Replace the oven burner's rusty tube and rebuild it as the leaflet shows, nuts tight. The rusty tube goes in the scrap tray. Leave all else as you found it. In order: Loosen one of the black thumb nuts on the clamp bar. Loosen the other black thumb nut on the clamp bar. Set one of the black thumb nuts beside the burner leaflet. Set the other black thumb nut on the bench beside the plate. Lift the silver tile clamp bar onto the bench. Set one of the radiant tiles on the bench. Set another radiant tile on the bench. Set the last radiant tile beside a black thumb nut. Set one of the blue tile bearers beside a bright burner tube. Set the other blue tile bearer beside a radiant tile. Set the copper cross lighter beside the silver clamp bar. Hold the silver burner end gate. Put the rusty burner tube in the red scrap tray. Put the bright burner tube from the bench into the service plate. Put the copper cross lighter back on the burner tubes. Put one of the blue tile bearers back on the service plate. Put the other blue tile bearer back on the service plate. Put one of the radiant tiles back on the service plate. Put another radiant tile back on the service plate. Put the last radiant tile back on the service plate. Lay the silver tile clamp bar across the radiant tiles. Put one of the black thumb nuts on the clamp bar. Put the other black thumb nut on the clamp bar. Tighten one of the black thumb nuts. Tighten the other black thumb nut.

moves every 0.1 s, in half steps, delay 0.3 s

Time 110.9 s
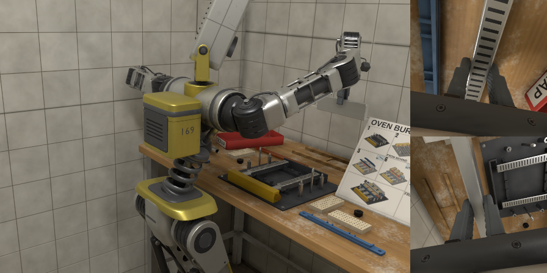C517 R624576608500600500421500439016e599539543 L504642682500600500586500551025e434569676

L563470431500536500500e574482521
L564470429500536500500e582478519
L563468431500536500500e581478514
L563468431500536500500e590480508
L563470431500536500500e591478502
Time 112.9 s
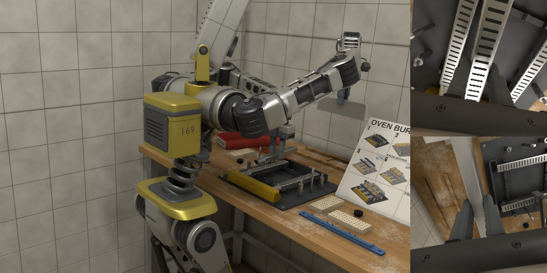C517 R625576608500600500421500439016e599538543 L573631606500600500566500425025e524562656

hold
hold
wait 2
L500506500
L500516500
L500522500
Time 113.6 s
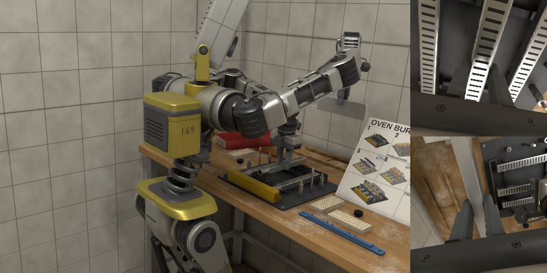C517 R624576608500600500421500439016e599539543 L576636603500600500561500421025e527566653

L500522500
L500524500
L500524500
L500518500
L498510500
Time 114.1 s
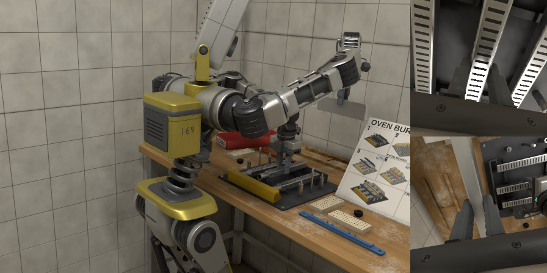C517 R624576608500600500421500439016e599539543 L577642603500600500561500421025e527569652

L495502495
L491498493
L489498492
L489498492
L491498493
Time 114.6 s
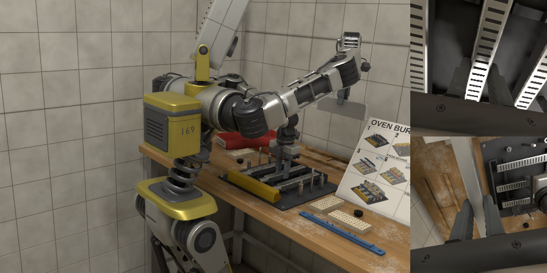C517 R624576608500600500421500439016e599539543 L576645602500600500561500421025e527571652

L491498493
hold
hold
hold
hold
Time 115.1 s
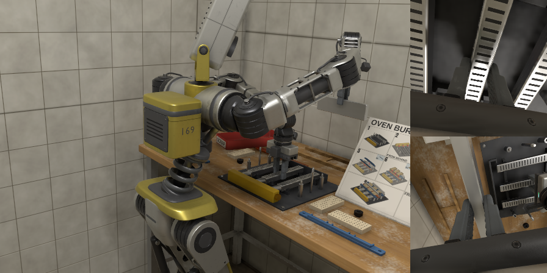C517 R625576608500600500421500439016e599539543 L574645601500600500561500421025e527570652

L498500500500500500517
hold
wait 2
L500496500
L500480500
R498500500 L498462502
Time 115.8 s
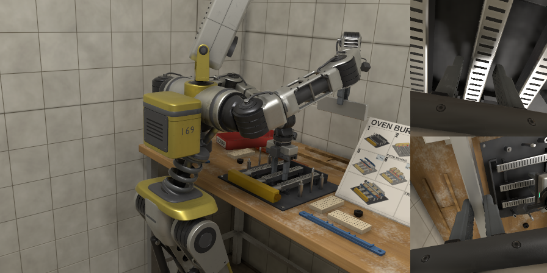C517 R624576608500600500421500439016e599539543 L573645600500600500561500421042e527570652

R491512503 L491452507500494500500e488466514
R483528507 L483450518500484502500e483464520
R472548512 L471456528500476502500
R463564517 L462464537500470500500
R458574520 L457468542500466500500
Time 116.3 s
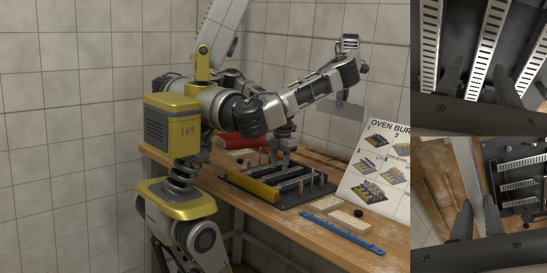C517 R623579609500600500421500439016e600540542 L571635602500600500566500425042e525564655

R456578520 L459466542500464500500
R455578519 L459468540500464500500
R456578520 L457470540500464500500
R456578520 L457470542500464502500
R458578520 L459470542500466502500
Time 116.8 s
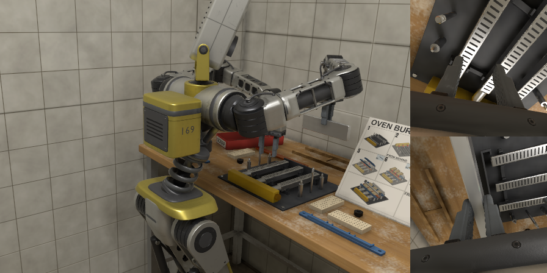C517 R612601614500600500421500439016e603547543 L561626613501600500586500449042e513557666

R461574518 L459472540500468500500
R465568515 L462474537500468500500e448482522
R478552509 L469480528500476502500e459482514
R487534504 L481486517500484502500
R496514501 L491494509
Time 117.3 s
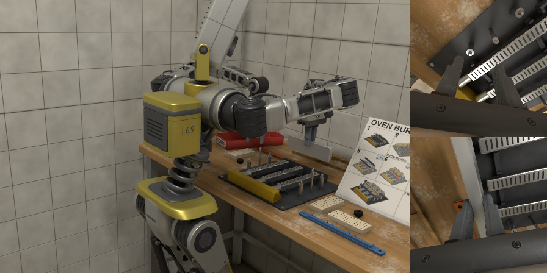C517 R601623620500600500421500439016e603557548 L549618625501600500598499480042e498553675

hold
L500500500
hold
hold
hold
hold
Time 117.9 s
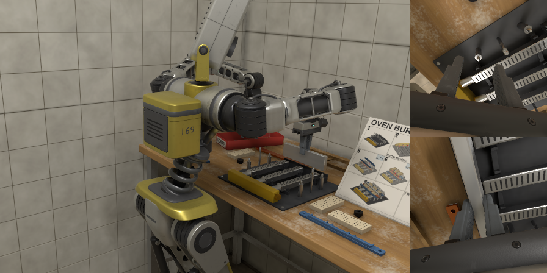C517 R599628620500600500421500439016e603559549 L547616627500600500599500487042e494551676

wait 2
R500504500
R498512500500502500500
R498518500
R500520500
R500524500
R498528500
R500526500
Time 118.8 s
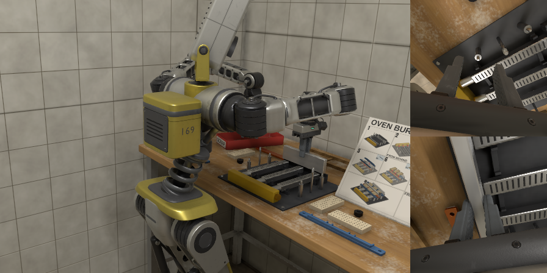C517 R599632620500600500420500439016e603561550 L547616627500600500599500487042e494551676

R500524500
R500516500
R498508500
R498502500
hold
